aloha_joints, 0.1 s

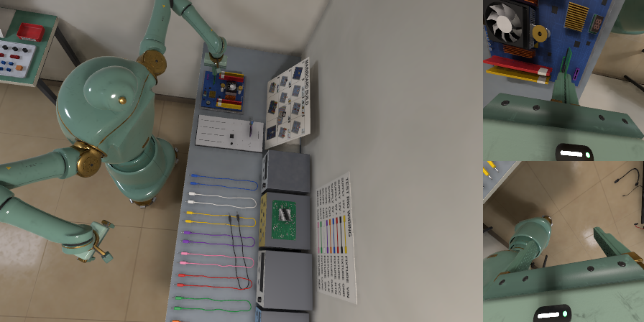R joints 38 143 -29 124 158 -84 25, 300 -457 276, 0 0 -100, 0 -100 0, 110. L joints 66 116 -72 127 116 -81 -33, 283 501 89, 0 0 -100, -93 -36 0, 1. Torso joints 232. Base. Camera 630 -348 1371, -1 34 -94, 90 41 14
[1.157, 2.023, -1.265, 2.221, 2.022, -1.409, -0.574, 0.01, 0.658, 2.500, -0.513, 2.168, 2.765, -1.472, 0.438, 1.00, 0.232, 0.000, 0.000, 0.000]

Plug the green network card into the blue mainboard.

[1.157, 2.021, -1.265, 2.218, 2.021, -1.409, -0.573, 0.00, 0.657, 2.500, -0.513, 2.168, 2.765, -1.472, 0.438, 1.00, 0.232, 0.000, 0.000, 0.000]
